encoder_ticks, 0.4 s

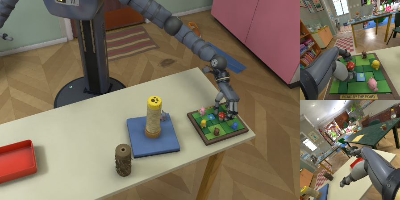R joints 34 29 -19 124 -141 60 -93, 565 -79 331, 31 90 -30, 95 -30 9, 96, tips 15 -12 123, 21 106 124, 4 106 125, -13 107 122, -28 104 102. L joints -4 58 30 54 78 -36 -4, 449 792 51, 49 -10 -87, -61 -75 -25, 44, tips 15 -17 124, 24 -77 125, 6 -77 125, -10 -39 64, -21 -39 58. Torso joints 654. Base. Camera 1342 635 1022, -68 -12 -73, -21 98 4
2439,2378,1837,3461,449,2736,985,96,15,-12,123,21,106,124,4,106,125,-13,107,122,-28,104,102,2002,2707,2391,2660,2940,1634,2008,44,15,-17,124,24,-77,125,6,-77,125,-10,-39,64,-21,-39,58,654,0,0,2048

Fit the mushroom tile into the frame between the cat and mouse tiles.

2440,2378,1837,3460,449,2736,985,96,15,-12,123,21,106,124,4,106,125,-13,107,122,-28,104,102,1911,2762,2464,2727,2936,1588,2091,65,15,-4,124,24,-90,125,6,-91,125,-10,-41,66,-21,-39,59,653,0,0,2048
